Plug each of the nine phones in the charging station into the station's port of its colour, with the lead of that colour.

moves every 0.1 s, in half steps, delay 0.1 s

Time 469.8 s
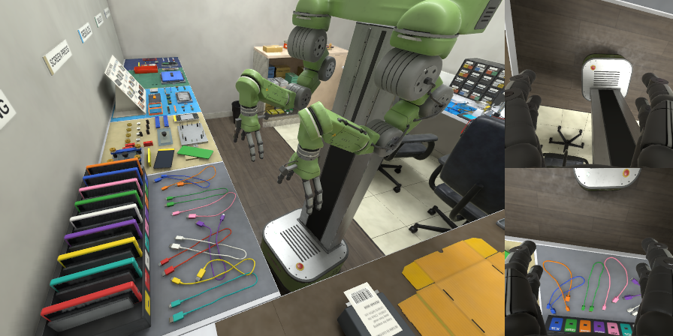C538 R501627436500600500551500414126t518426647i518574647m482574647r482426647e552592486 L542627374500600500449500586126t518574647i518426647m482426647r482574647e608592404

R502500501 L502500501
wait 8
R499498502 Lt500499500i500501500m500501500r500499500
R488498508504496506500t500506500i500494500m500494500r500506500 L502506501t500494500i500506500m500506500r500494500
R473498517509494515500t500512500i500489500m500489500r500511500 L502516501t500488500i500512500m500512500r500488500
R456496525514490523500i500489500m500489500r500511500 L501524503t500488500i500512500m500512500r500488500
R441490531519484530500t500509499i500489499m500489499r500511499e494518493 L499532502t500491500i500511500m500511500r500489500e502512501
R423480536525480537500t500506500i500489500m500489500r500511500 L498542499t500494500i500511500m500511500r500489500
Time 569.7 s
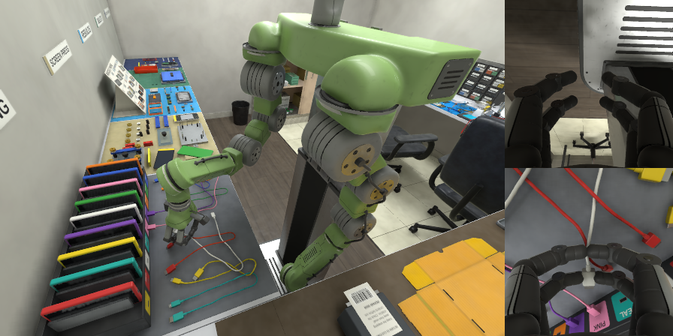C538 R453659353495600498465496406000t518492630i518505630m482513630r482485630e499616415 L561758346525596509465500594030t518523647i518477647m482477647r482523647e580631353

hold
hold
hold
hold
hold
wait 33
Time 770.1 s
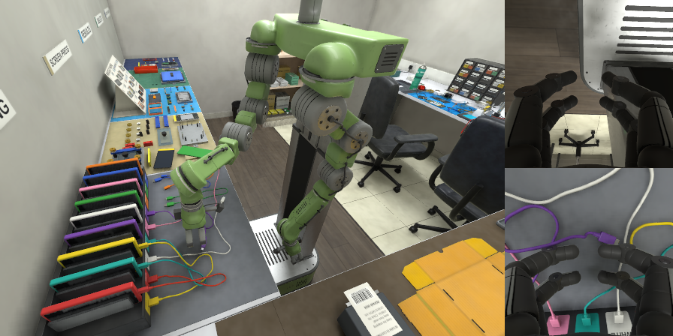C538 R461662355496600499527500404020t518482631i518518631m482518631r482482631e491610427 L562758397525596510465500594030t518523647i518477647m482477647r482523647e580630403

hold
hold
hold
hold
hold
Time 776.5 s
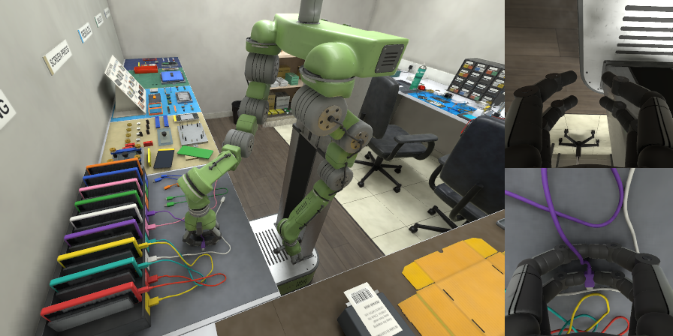C538 R466669356500600497599501513000t519495631i518504631m482512630r482488629e493618429 L562758397525596510465500594030t518523647i518477647m482477647r482523647e580630403

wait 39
R500488502
R502474500
R509458498499504496500
R524452494500510490500
R552462482503524480500
R579478472504538468500
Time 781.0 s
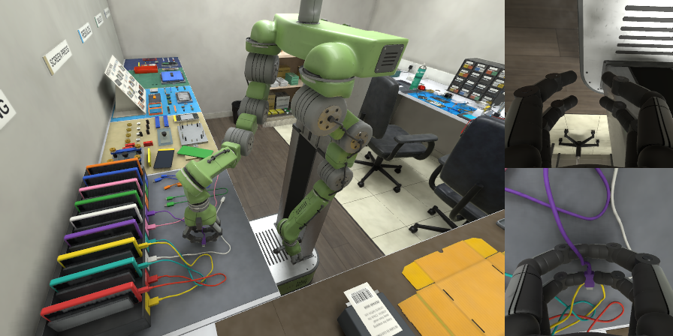C538 R469662355503600497600497509000t519495631i518504631m482512630r482488629e493615428 L562758397525596510465500594030t518523647i518477647m482477647r482523647e580630403

R590490468501546461500
R587494474496548458500
R559488496490546456500
R528482521488540456500
R501478539484534457500
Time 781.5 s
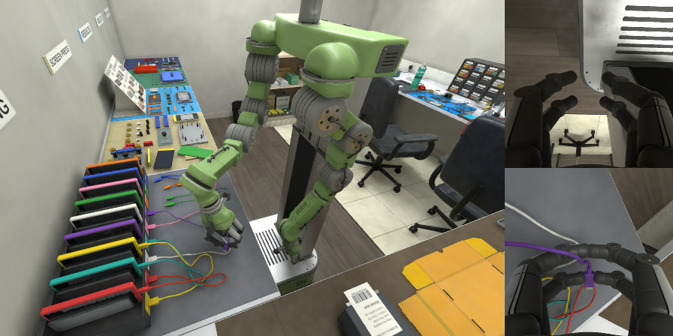C538 R490658348534593488589464471000t519495631i518504631m482512630r482488629e494612428 L562758396525596510465500594030t518523647i518477647m482477647r482523647e580630403

R480476547479532458500
R459474541476536461500
R442472533474542463500
R428470526470544464500
R417472521467546467500
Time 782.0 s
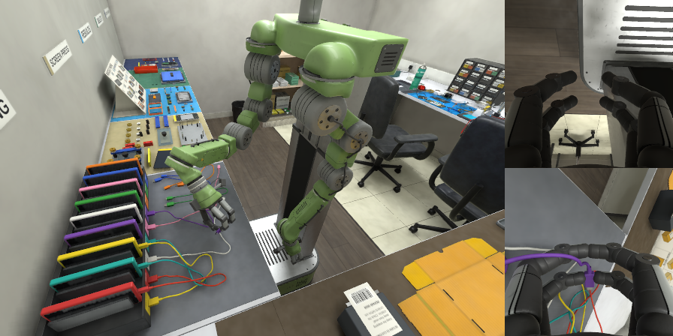C538 R484650357555571456555429456000t519495631i518504631m482512630r482488629e490622448 L562758397525596510465500594030t518523647i518477647m482477647r482523647e580630403

R412474514466546471500
R412478505463544473500
R416488492461540476500
R417496478460536480500
R416500471461532482500
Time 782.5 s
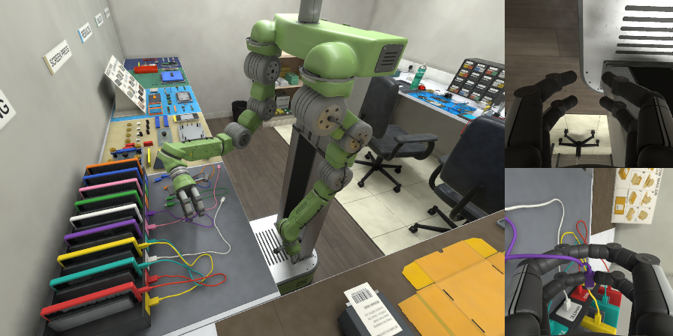C538 R461643358545535418517406469000t519495631i518504631m482512630r482488629e489630461 L562758397525596509465500594030t518523647i518477647m482477647r482523647e580630403

R417502469463528485500
R425502471469524490500
R438502477479516495500t499516487i500475480m500477484r500523485
R460500486488510497500t499511490i500480485m500482488r500518489
R479500493t499507493i500486490m500487493r500512493
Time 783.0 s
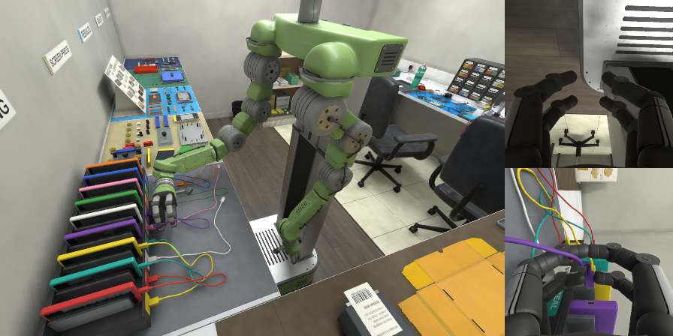C538 R440642350528504404500400496000t519495631i518504631m482512630r482488629e482631458 L562758397525596510465500594030t518523647i518477647m482477647r482523647e580630403

Rt500508493r500513493e495508495
Rt500515488i500477481m500478485r500522485
R502498500t501518486i500475478m500475481r500525482
Ri500474478
hold
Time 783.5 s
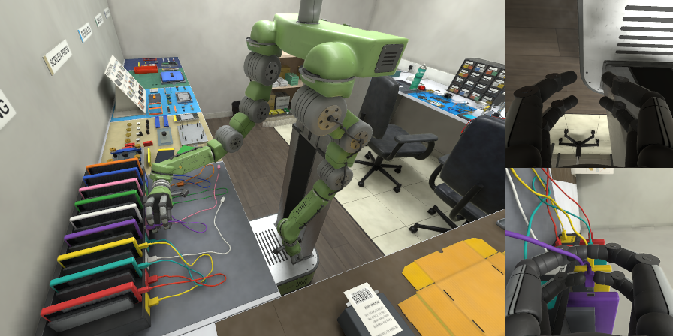C538 R437642348526502403500400498000t519494630i518504630m482512630r482488629e480631457 L562758397525596510465500594030t518523647i518477647m482477647r482523647e580630403

hold
Rt499518486
hold
hold
Ri500473478
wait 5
R496498501
R494498501
R492498500
R492498500498500501500
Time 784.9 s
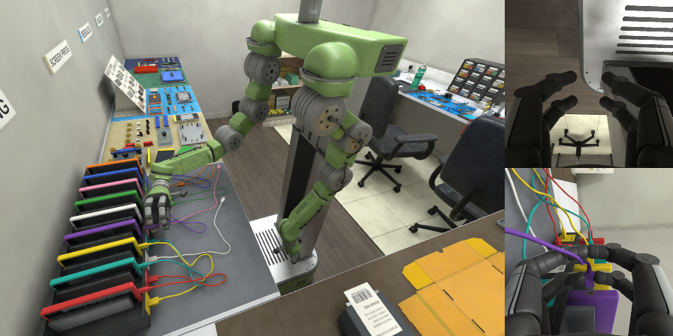C538 R436642348526502403500400498000t518495630i518504630m482512630r482488629e480631457 L562758397525596510465500594030t518523647i518477647m482477647r482523647e580630403

hold
hold
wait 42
R500498500
R498498500
R494498499
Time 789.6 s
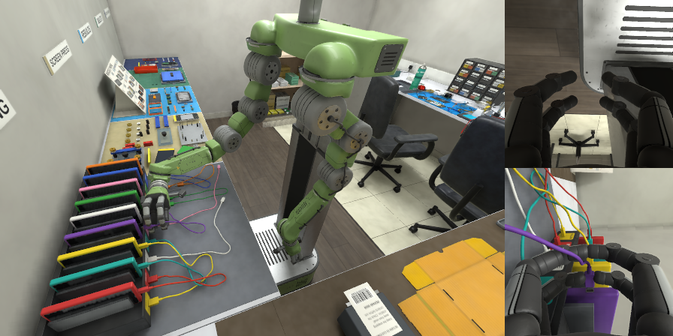C538 R435642348525501403500400499000t518495630i518504630m482512630r482488629e479631456 L562758397525596510465500594030t518523647i518477647m482477647r482523647e580630403

R492498498
R492498498
R490498498
R488498497
R488498497
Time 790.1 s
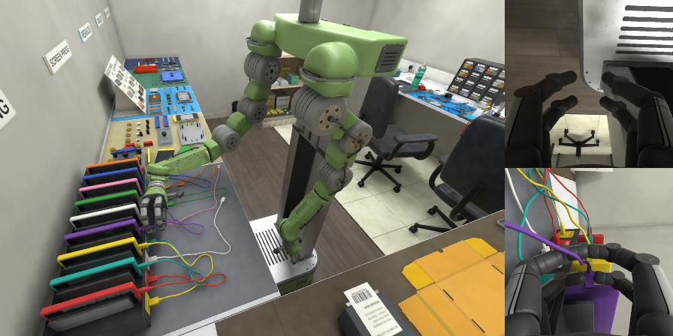C538 R433642347526501403500400499000t518495630i518504630m482512630r482488629e477629455 L562758397525596510465500594030t518523647i518477647m482477647r482523647e580630403

R486498497
R486498497
R484498496500500500500
R484498496
hold
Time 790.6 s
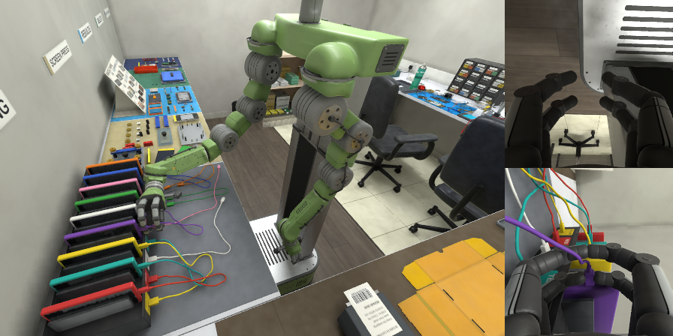C538 R432642347526502403501400499000t518495630i518504630m482512630r482488629e475628454 L563758397525596509465500594030t518523647i518477647m482477647r482523647e580630403

R490498498
R496498501
R500498502
R503498503
R505498503
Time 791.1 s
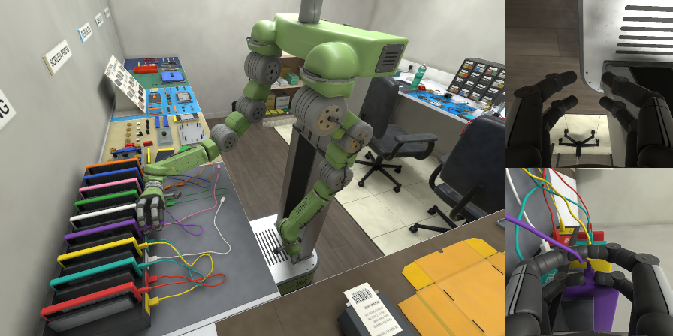C538 R432642347525501403500400499000t518495630i518504630m482512630r482488629e475628454 L562758397525596510465500594030t518523647i518477647m482477647r482523647e580630403

hold
hold
hold
hold
Rt500516488i500476481m500477484r500522485
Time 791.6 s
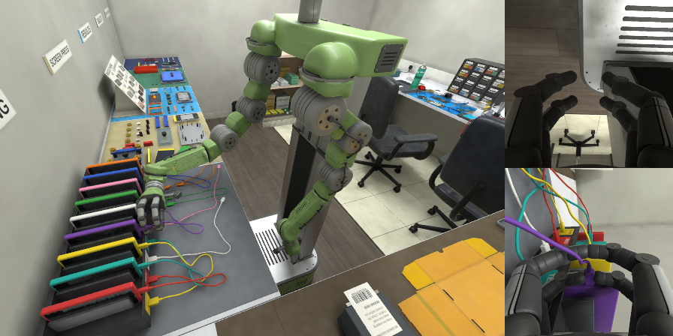C538 R432642347526501403500400499000t518495630i518504630m482512630r482488630e476629454 L562758397525596510465500594030t518523647i518477647m482477647r482523647e580630403

Rt500512491i500482486m500482489r500517489
Rt500508494i500486490m500486492r500513493
Rt500503497i500493496m500491497r500508497
Rt500484510i500514509m500507509r500492509
Rt500467514i500533513m500522513r500476514
Rt500463513i500540513m500529513r500469514
Ri500531508m500526508
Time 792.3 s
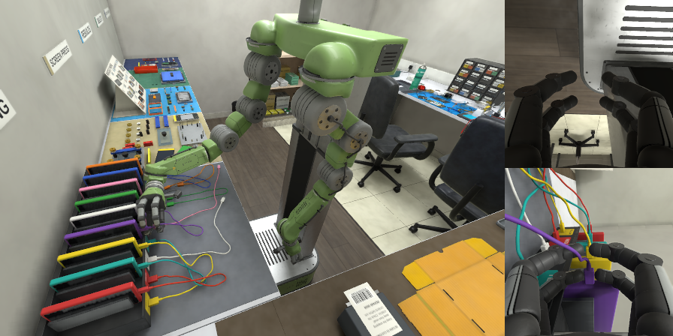C538 R432642347526501403500400499018t518481639i518514638m482518638r482481637e476629455 L562758397525596510465500594030t518523647i518477647m482477647r482523647e580630403

Rt500489502m500514503
Rt500498501
Rt500501500i500501500r500499500
hold
hold
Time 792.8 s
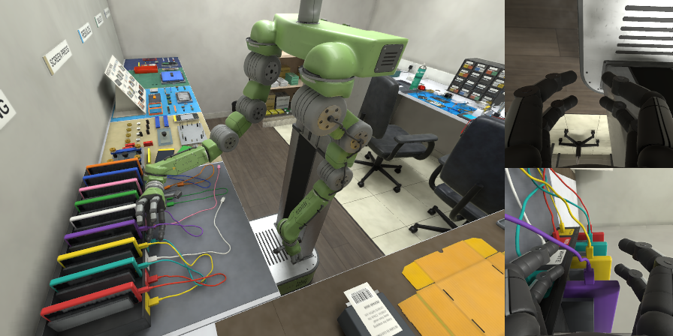C538 R432642347526501403500400499073t518456646i518545646m482543645r482457645e476629454 L562758397525596510465500594030t518523647i518477647m482477647r482523647e580630403

Ri500499500
hold
Rt500501500
hold
R503498503
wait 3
R504500501
hold
R503498503
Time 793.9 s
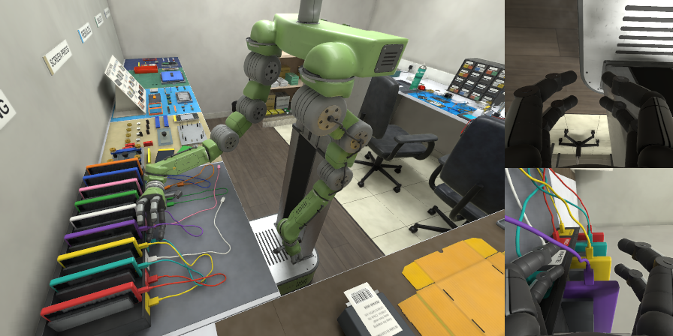C538 R432642347526501403500400499070t518457646i518544646m482543645r482457645e476629455 L562758397525596510465500594030t518523647i518477647m482477647r482523647e580630403

hold
hold
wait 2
R502498507
R501498513
R496498524
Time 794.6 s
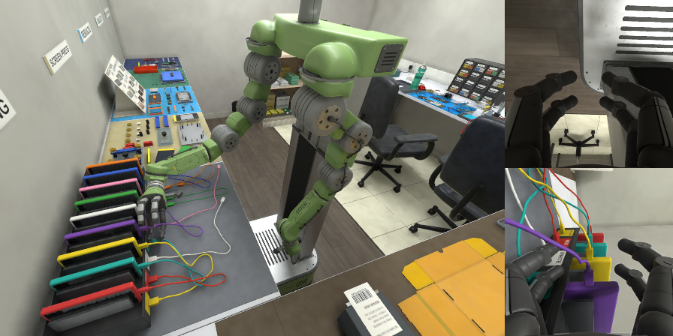C538 R433642348526501403500400499070t518457646i518544646m482543645r482457645e477629455 L562758397525596510465500594030t518523647i518477647m482477647r482523647e580630403

R492498533
R490498541
R490498543
R490498541
R491498535
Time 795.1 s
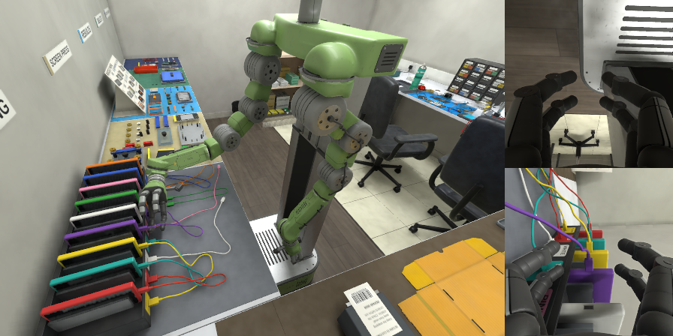C538 R431642356525502403500400498070t518457646i518544646m482543645r482457645e478631460 L562758397525596510465500594030t518523647i518477647m482477647r482523647e580630403

R494498525
R498498516
R498498508
hold
hold
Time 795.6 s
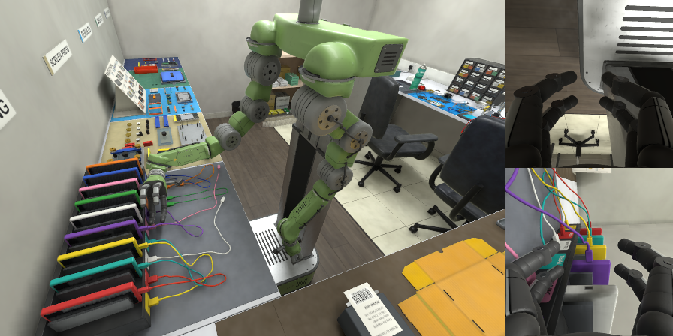C538 R429642362526501403500400499070t518457646i518544646m482543645r482457645e478632462 L562758397525596510465500594030t518523647i518477647m482477647r482523647e580630403

hold
R510496509506508501500t500504494i500494493m500495493r500506493
R520492519514518503500t500509489i500488485m500489485r500511485
R533488533526532504500t500511486i500488486m500489486r500511486
R545482542534544504500t500510490i500490491m500490491r500510491
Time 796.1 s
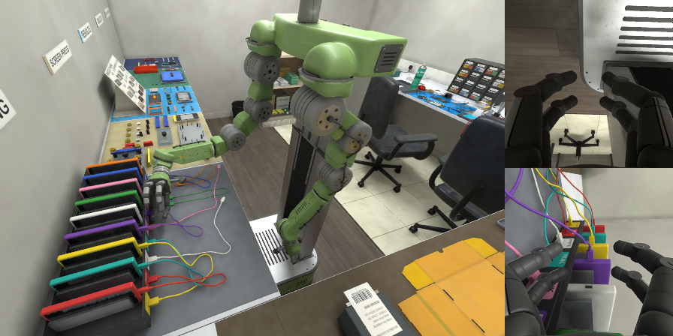C538 R431641365517509402501400491054t518464638i518534636m482534636r482466636e484634466 L562758397525596510465500594030t518523647i518477647m482477647r482523647e580630403

R551484545539552501500i500490497m500490497r500510497
R552492541542556498500i500489499m500489499r500511499
R552504533543558492500t500503500i500495500m500493500r500505500
R549516526544558488500t500505500i500495500m500495500r500505500
R548522522543560486500t500507500i500496500m500496500r500504500e515480514
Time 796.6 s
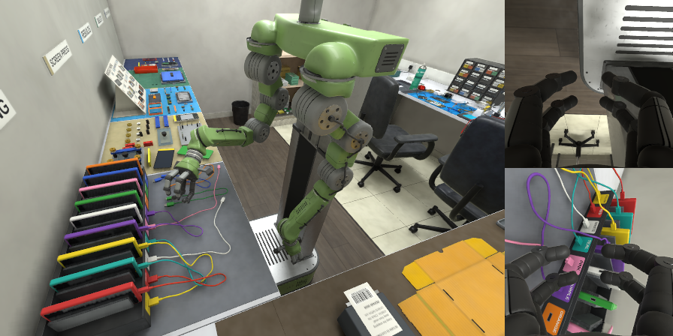C538 R444640375471546416485411457033t518473631i518522631m482521630r482478630e511633481 L562758397525596509465500594030t518523647i518477647m482477647r482523647e580630403

R546524522540562481500t500504500m500497500
R542524521537562474500t500504500i500498500
R542526521534560471500t500504500
R544526523533560467500t500501499i500497499m500497499r500503499
R543526525529562464500t500504498i500492497m500492497r500508497
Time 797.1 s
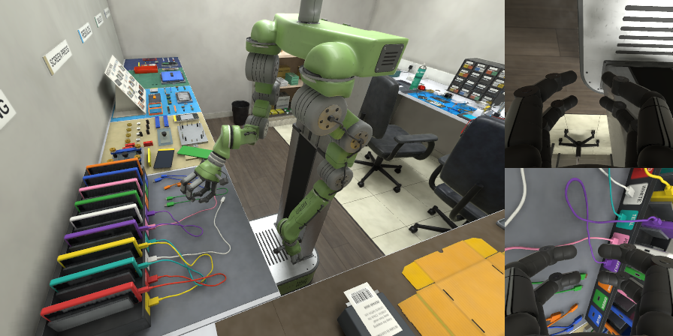C538 R456647382450576460441436451022t518480631i518518631m482518630r482482630e510627477 L562758397525596509465500594030t518523647i518477647m482477647r482523647e580630403

R543524525526560461500t500501500i500499500m500499500r500501500
R541526526521560458500i500502501m500502501r500498501
R540526528517560455500m500505502
R540524530511560453500r500497501e481468467
R538522530507558456500e484484482
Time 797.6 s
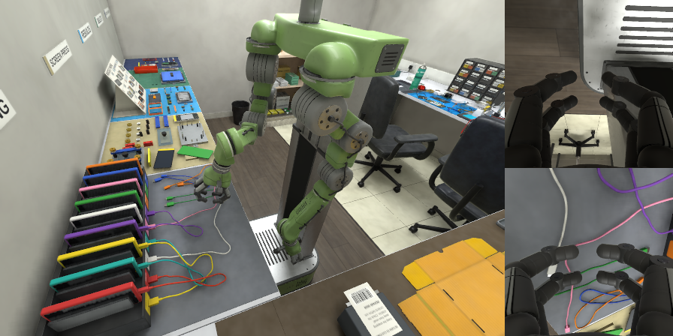C538 R468654389472596499405472487019t518482631i518517630m482517630r482483630e507615462 L562758397525596510465500594030t518523647i518477647m482477647r482523647e580630403

R535522527502552459500i500501500e484494496
R526518521499540469500e489500503
R517512516499526479500e495504505
R508506508498512489500
hold
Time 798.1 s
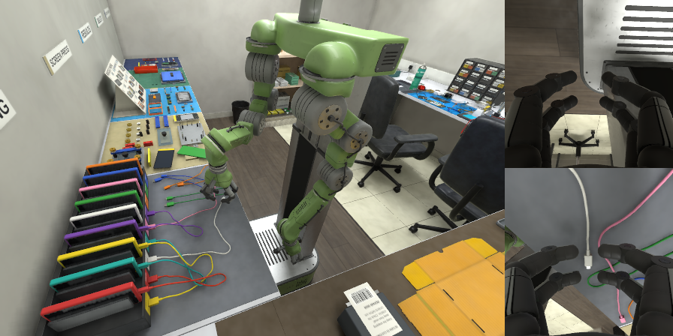C538 R476658395500600504403499523020t518482631i518518631m482518631r482482630e504613462 L562758397525596510465500594030t518523647i518477647m482477647r482523647e580630403

hold
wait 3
R498500501
hold
hold
R500500502
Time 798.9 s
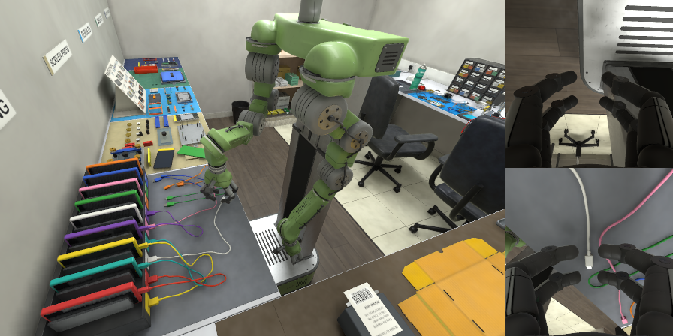C538 R476658395501600504403500523021t518482631i518518631m482518631r482482630e504613462 L562758397525596510465500594030t518523647i518477647m482477647r482523647e580630403

hold
R500502502
R500514502501500504500
R500528502500498510500
R502540500499498512500
R502542500500498510500
R500532502
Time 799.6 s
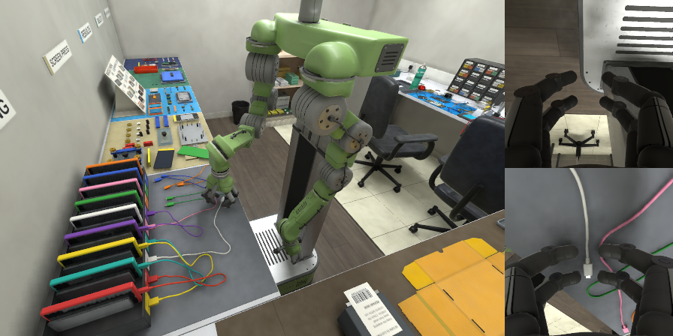C538 R476665395494600504403493523021t518482631i518518631m482518631r482482630e505618463 L562758397525596510465500594030t518523647i518477647m482477647r482523647e580630403

R500520502
R500510500500500502500
hold
hold
Rt500503501i500497500m500497500r500503500
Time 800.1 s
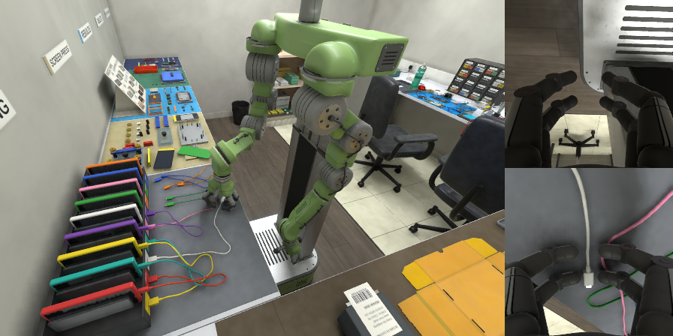C538 R476669395492600504403491522020t518482630i518518630m482518631r482482630e506620464 L562758397525596509465500594030t518523647i518477647m482477647r482523647e580630403

Rt500505500i500495500m500495500r500505500
hold
Rt500504500i500495500m500495500r500505500
Ri500495500m500495500r500505500
Rt500502501i500495500m500500499r500499500
Rt500503501i500494500m500501500r500499500
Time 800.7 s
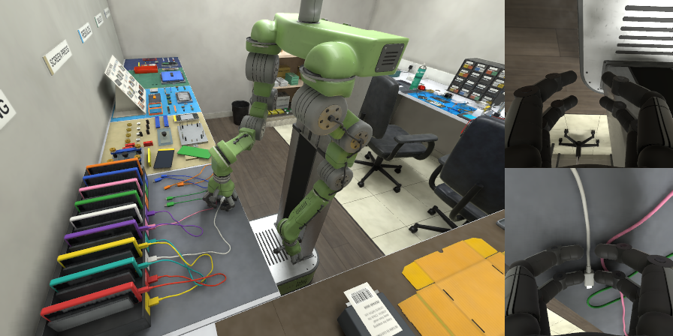C538 R476669395491600504403491522011t518488630i518514631m482513631r482487631e506620464 L562758397525596509465500594030t518523647i518477647m482477647r482523647e580630403

Rt500504500i500499499r500500499
Rt500504500i500500499
Rt500504500
Rt500504500
hold
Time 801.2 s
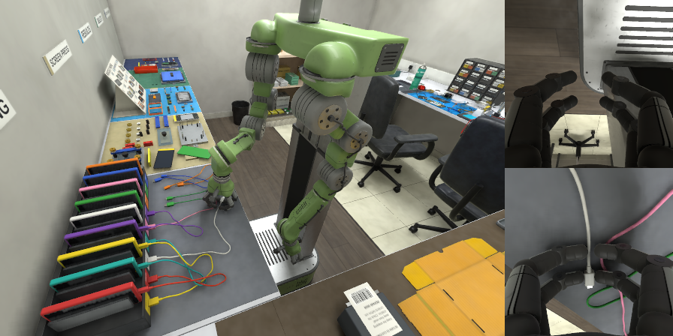C538 R476669395491600504403491522006t518492631i518514631m482514631r482486631e506621464 L562758397525596509465500594030t518523647i518477647m482477647r482523647e580630403

Rt500504500
hold
Rt500503500
Rt500499499m500498499
Rt500505495i500488494m500488493r500511494
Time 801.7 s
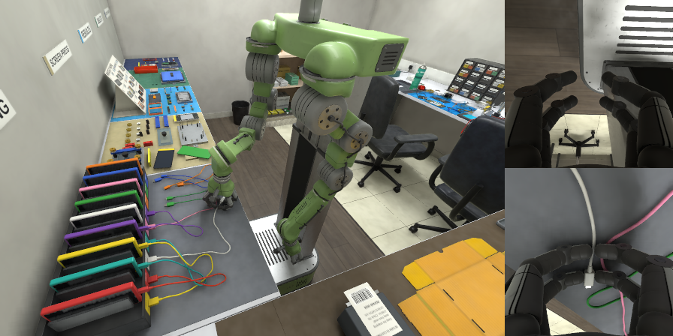C538 R476669395491600504403491522001t518497631i518514631m482514631r482486630e506620464 L562758397525596509465500594030t518523647i518477647m482477647r482523647e580630403

Rt500512490i500479487m500478486r500521487
Rt500516487i500474481m500473481r500526481
Rm500474482
Rt501515488
hold
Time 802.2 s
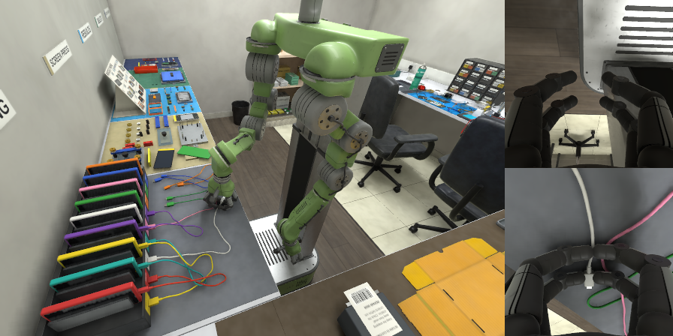C538 R476669395492600504403491522000t518498629i518512630m482512630r482488630e506621464 L562758397525596510465500594030t518523647i518477647m482477647r482523647e580630403

hold
R500480502
R500460502
R500452502
R500456500
R500472500
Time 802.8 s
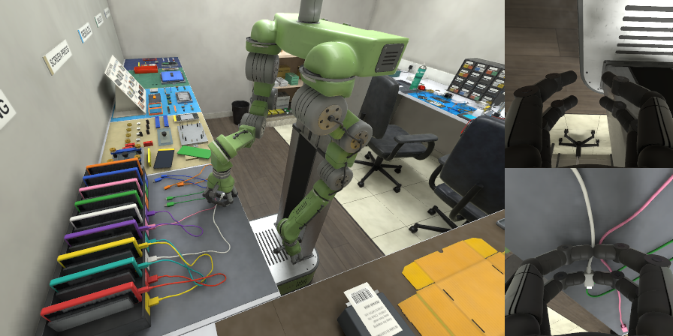C538 R476662395492600504403491522000t518498629i518512630m482512630r482488630e506617464 L562758397525596510465500594030t518523647i518477647m482477647r482523647e580630403

hold
hold
hold
R493494496501488506500
R484488488501476515500e502518490 Le498500500
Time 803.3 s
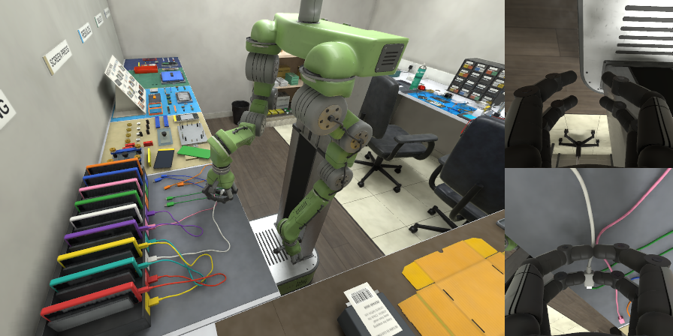C538 R476659395491600504403490521000t518498629i518512630m482512630r482488630e506615463 L562758397525596510465500594030t518523647i518477647m482477647r482523647e580630403

R472482479499458529500
R461478474499444539500
R459476474493438544500
R461478474489438545500
R463482476485440546500
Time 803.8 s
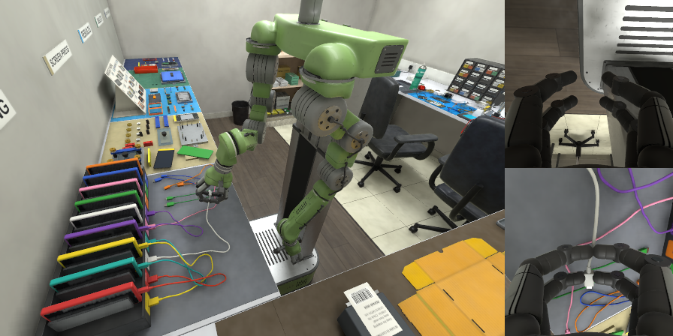C538 R466653388462592490411461478000t518498629i518512630m482512630r482488630e507624462 L562758397525596510465500594030t518523647i518477647m482477647r482523647e580630403

R464484477479442542500
R466486479476444541500
R466486479470444538500
R462490478467440533500
R459492476464438530500
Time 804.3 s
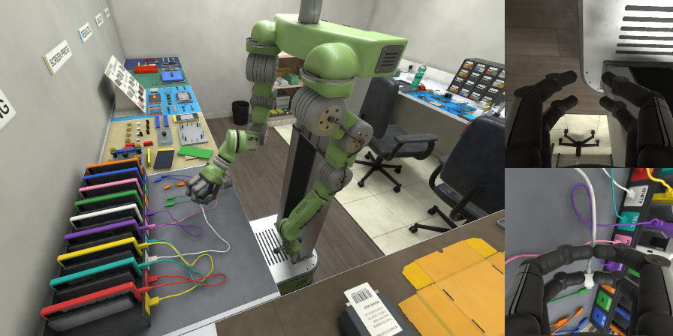C538 R456649380448567448452426453000t518498629i518512630m482512630r482488630e511636478 L562758397525596510465500594030t518523647i518477647m482477647r482523647e580630403

R458494477461440525500
R458498479462442520500
R458496479462446513500
R458494477461448509500
R457490473459448507500
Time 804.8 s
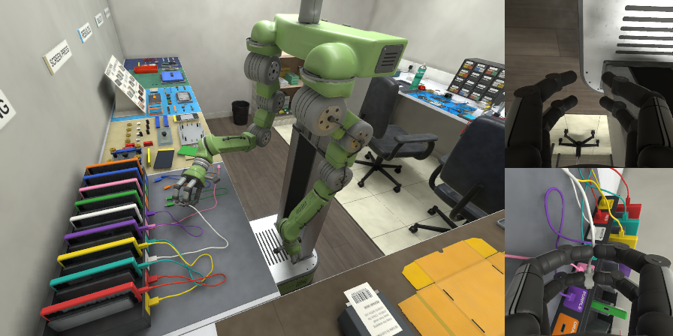C538 R446647373477535409491406466000t518498629i518512630m482512630r482488630e514641484 L562758397525596509465500594030t518523647i518477647m482477647r482523647e580630403

R454488470456444504500
R450486467457442500500
R449484471466454498500
R454486477476470498500
R468490486488484499500
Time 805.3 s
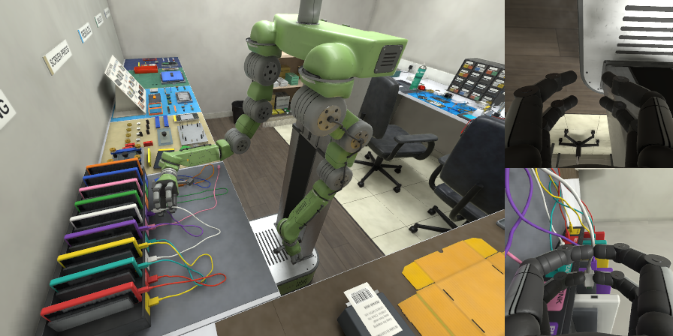C538 R435643365522501402500400499000t519498629i518512630m482512630r482488630e489640468 L562758397525596510465500594030t518523647i518477647m482477647r482523647e580630403

R483494494
R496496499500500500500
R502498500
hold
hold
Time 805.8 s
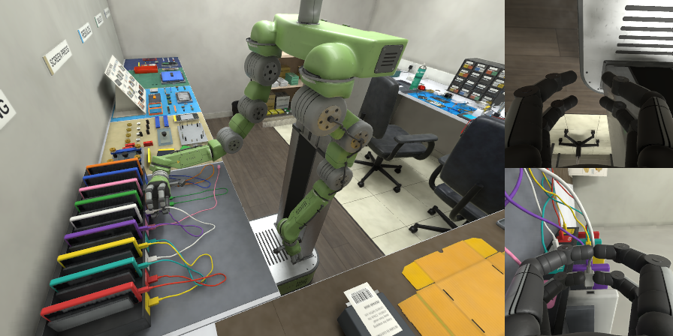C538 R432642363526498403500400503000t519498629i518512630m482512630r482488630e480637464 L562758397525596509465500594030t518523647i518477647m482477647r482523647e580630403

hold
hold
R502498500
hold
R502498500
R502498500
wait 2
R500498500
R498498500
